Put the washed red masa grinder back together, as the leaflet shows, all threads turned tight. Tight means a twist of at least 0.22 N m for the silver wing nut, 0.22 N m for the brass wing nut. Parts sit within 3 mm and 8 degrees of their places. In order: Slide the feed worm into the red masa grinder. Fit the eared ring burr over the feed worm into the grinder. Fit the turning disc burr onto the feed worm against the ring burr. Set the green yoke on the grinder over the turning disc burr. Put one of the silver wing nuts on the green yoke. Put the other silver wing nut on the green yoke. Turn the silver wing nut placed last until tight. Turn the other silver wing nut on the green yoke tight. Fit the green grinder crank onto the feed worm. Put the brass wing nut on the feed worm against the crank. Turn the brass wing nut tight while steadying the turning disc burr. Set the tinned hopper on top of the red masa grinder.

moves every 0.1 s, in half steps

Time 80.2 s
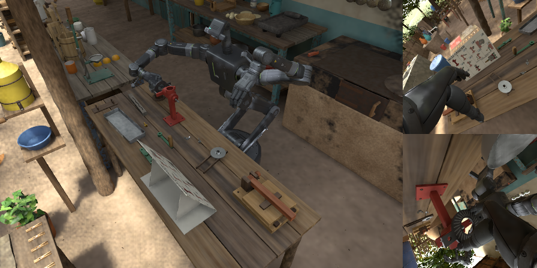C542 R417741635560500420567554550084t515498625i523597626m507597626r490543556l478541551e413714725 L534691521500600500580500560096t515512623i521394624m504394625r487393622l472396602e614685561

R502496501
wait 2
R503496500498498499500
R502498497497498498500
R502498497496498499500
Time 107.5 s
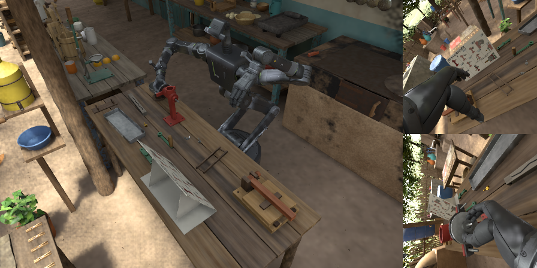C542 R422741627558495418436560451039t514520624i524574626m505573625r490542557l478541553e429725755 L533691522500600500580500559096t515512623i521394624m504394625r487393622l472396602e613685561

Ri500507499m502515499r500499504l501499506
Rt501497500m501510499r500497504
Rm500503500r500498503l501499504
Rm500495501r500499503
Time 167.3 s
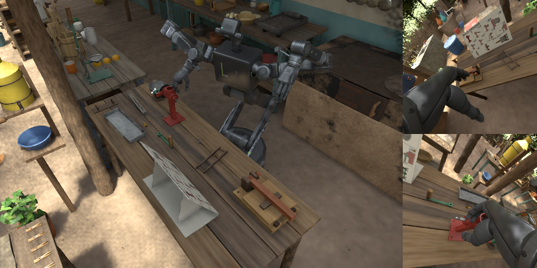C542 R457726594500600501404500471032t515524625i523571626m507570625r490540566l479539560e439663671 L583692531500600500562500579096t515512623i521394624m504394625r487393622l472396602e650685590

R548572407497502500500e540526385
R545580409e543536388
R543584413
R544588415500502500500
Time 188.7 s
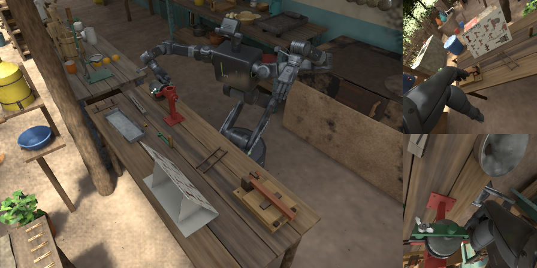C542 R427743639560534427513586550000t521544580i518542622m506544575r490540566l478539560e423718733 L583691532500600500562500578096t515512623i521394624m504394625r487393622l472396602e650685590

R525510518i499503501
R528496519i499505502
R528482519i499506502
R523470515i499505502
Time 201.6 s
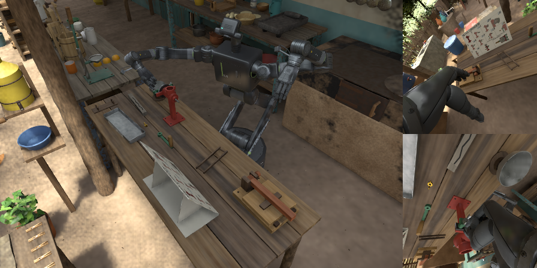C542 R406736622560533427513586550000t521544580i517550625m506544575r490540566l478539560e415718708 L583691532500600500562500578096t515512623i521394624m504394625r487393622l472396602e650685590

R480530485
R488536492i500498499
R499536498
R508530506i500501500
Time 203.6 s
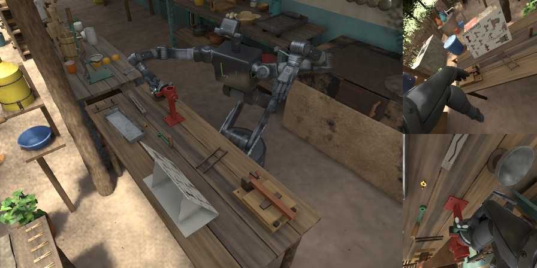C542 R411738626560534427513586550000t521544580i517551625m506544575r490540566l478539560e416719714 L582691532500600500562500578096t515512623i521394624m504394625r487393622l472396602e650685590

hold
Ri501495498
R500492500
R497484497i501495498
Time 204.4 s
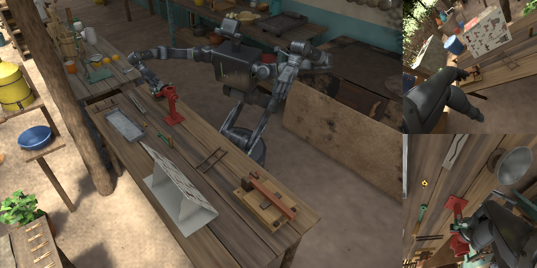C542 R410736625560534427513586550000t521544580i516552626m506544575r490540566l478539560e416719713 L582691532500600500562500578096t515512623i521394624m504394625r487393622l472396602e650685590

Ri501491497
R497494497
R492490494i502490497
R489488493i502488496
R492490494i502488496
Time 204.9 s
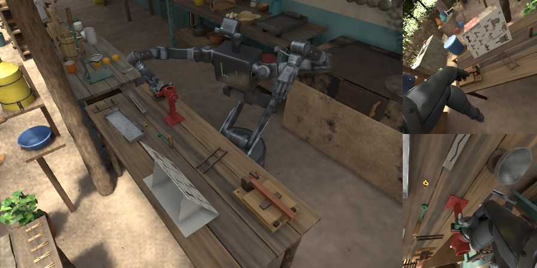C542 R409736625560534427513586550000t521544580i516554626m506544575r490540566l478539560e415719711 L583691532500600500562500578096t515512623i521394624m504394625r487393622l472396602e650685590

R493494495
Ri502486495
Ri502485495
hold
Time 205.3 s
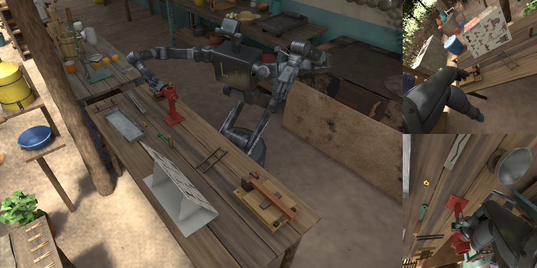C542 R409735624560534427513586550000t521544580i516555626m506544575r490540566l478539560e415719711 L583691532500600500562500578096t515512623i521394624m504394625r487393622l472396602e650685590

R491496495
Ri503483494
R492496494i503481493
hold
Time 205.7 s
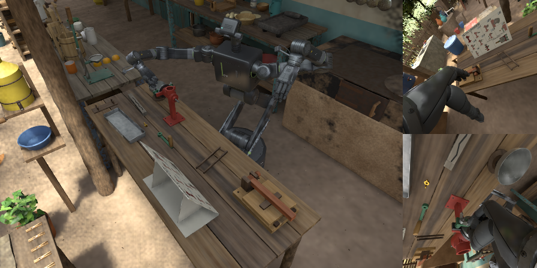C542 R409735624560534428513586550000t521544580i516554626m506544575r490540566l478539560e415719710 L583691532500600500562500578096t515512623i521394624m504394625r487393622l472396602e650685590

Ri504480492
Ri504479492
R493498498i504479492
R498500504i504478491
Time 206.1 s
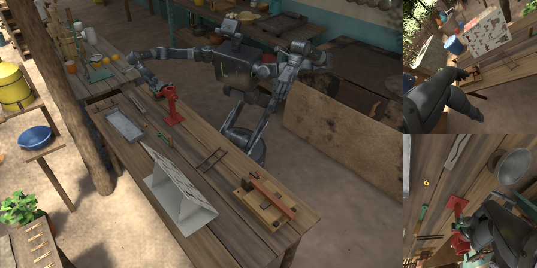C542 R409736624560534428513586550000t521544580i517552626m506544575r490540566l478539560e415719710 L583691532500600500562500578096t515512623i521394624m504394625r487393622l472396602e650685590

R499500514i505476490
R490500523i504478490
R481498534i504481491
R477494545i502488494
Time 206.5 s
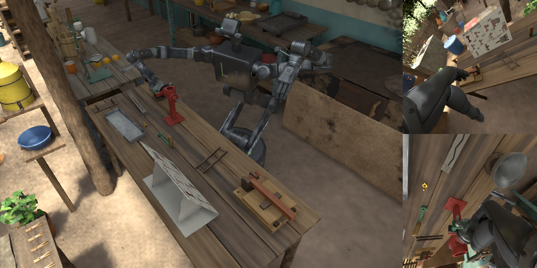C542 R407735629560533427512586550000t521542581i519539621m506544575r490540566l478539560e416719714 L583691531500600500562500579096t515512623i521394624m504394625r487393622l472396602e650685590

R496480542i500501500
R539452523i499504502
R578430504i499504502
R597418496i499503501e505476516
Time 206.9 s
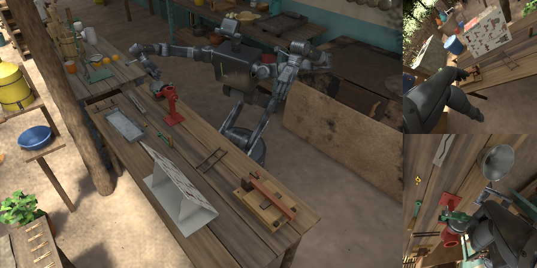C542 R417725634559534427512586550000t521544580i518544623m506544575r490540566l478539560e417717719 L582691532500600500562500579096t515512623i521394624m504394625r487393622l472396602e650685590

R596420494i500502501
R587428496i499503501
R571438496i499503501
R553454498
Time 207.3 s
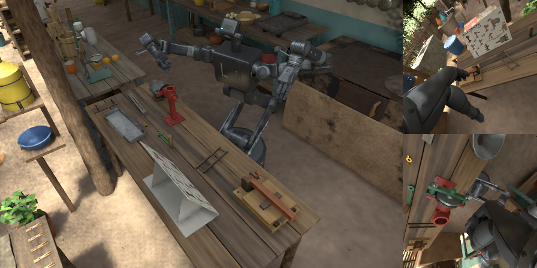C542 R434711633559534427512586550000t521544580i517547624m506544575r490540566l478539560e417712719 L583691532500600500562500578096t515512623i521394624m504394625r487393622l472396602e650685590

R534470498
R516486500
hold
hold
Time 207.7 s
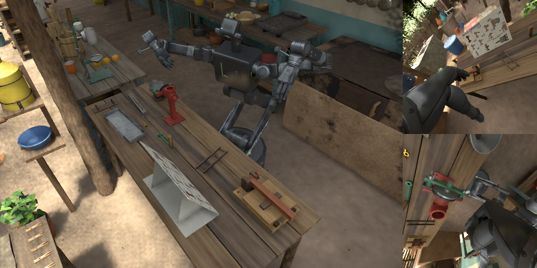C542 R437708633560534427512586550000t521544580i517548624m506544575r490540566l478539560e417711718 L583691532500600500562500578096t515512623i521394624m504394625r487393622l472396602e650686590

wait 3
R500498500 L500498500
L497496497498500504500
L492492494496498508500
L487490487492496512500
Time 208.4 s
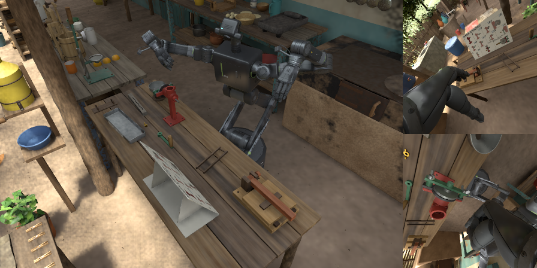C542 R437708633560534427513586550000t521544580i517548624m506544575r490540566l478539560e417711718 L582691531497600499562503579096t515512623i521394624m504394625r487393622l472396602e650686589

L483486483490496516500e504510499
L479480481488496523500e504510499
L475474476486494527500
L471468474484494531500
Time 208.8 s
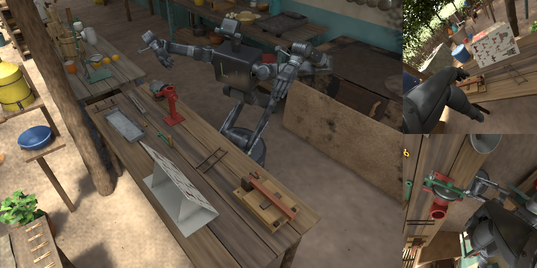C542 R437708633560534427512586550000t521544580i517548624m506544575r490540566l478539560e417711718 L577687526482598490557519580096t515512623i521394624m504394625r487393622l472396602e651689589

L469462474482494535500e504528489
L467450475480496542500e505530491
L464442478478498546500e505530491
L465432482475500546500e503534485
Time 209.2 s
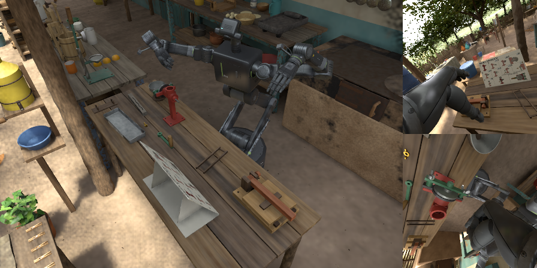C542 R437708633560534427512586550000t521544580i517548624m506544575r490540566l478539560e417711718 L569677520456586475545545577096t515512623i521394624m504394625r487393622l472396602e652695587

L467428485470502545500e500532484
L474426487462504539500e502528490
L483430488451502525500e503518497
L491438489435498506500e505506506
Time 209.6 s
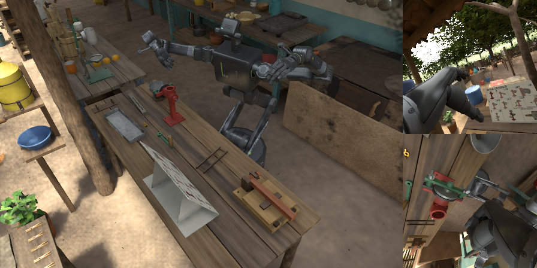C542 R437708633560534427512586550000t521544580i517548624m506544575r490540566l478539560e417711718 L563663517436565459532571563096t515512623i521394624m504394625r487393622l472396602e652700585

L500454490416492483500e510498518
L505466491400486460500e515488531
L511480494391480445500e516484539
L510488502391480442500e517492537
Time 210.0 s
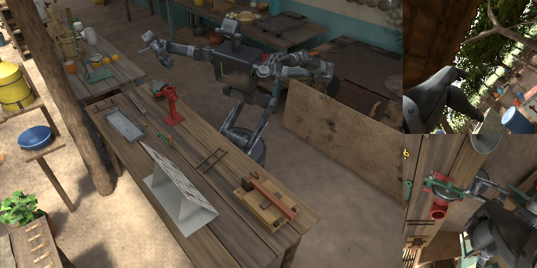C542 R437708633560534427512586550000t521544580i517548624m506544575r490540566l478539560e417711718 L564652512453531417551586504096t515512623i521394624m504394625r487393622l472396602e655698590

L504494512400488453500e513510523
L490502516419506476500e506534495
L470510520445526499500e494556464
L446516529465542508500e480564441
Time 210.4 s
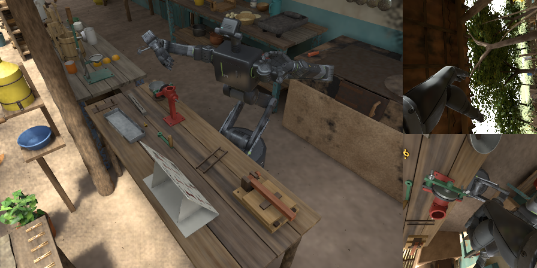C542 R437708633560534427512586550000t521544580i517548624m506544575r490540566l478539560e417711718 L563651516454487412565562456096t515512623i521394624m504394625r487393622l472396602e656704590

L423522539475550505500e466554430
L406526556475554497500e457542424
L396532575471558490500e448530426
L394536594471564483500e439518426
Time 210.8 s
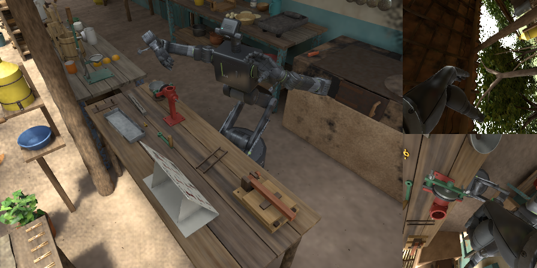C542 R437708633560534427512586550000t521544580i517548624m506544575r490540566l478539560e417711718 L543656528424473441542550424096t515512623i521394624m504394625r487393622l472396602e647714575

L400546605470566473500
L411558609468566464500
L422570607465562457500e427486438
Re498500501 L436580599464556449500e443440461
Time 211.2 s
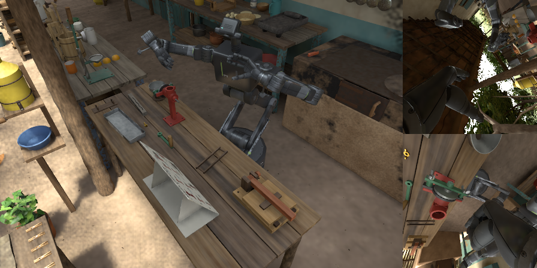C542 R437708633560534427513586550000t521544580i517548624m506544575r490540566l478539560e417711719 L522669552402487488509524403096t515512623i521394624m504394625r487393622l472396602e632715560

Re499500498 L454586589460550442500e445426470
L471598575459546433500e437428474
L486596550460536432500e440434480
L503584526459526433500e447434489
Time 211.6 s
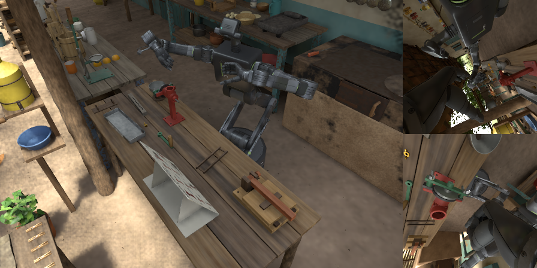C542 R437708633560534427513586550000t521544580i517548624m506544575r490540566l478539560e417711718 L515690568407532517481498402096t515512623i521394624m504394625r487393622l472396602e621701554

L515574509459518433500e451432496
L525560493460510438500e456436503
L532546482459504440500e462440507
L538532474462500443500e469442512
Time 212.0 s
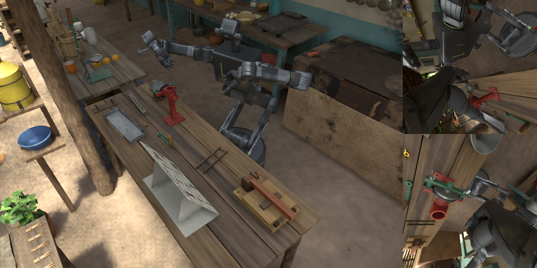C542 R436708633560534427513586550000t521544580i517548624m506544575r490540566l478539560e417711718 L520706566434574509468482407096t515512623i521394624m504394625r487393622l472396602e611688554

L540520470464496449500e471444516
L540508470467494457500e477454516
L537500473471492461500e479460515
L534496475476490468500e483466514
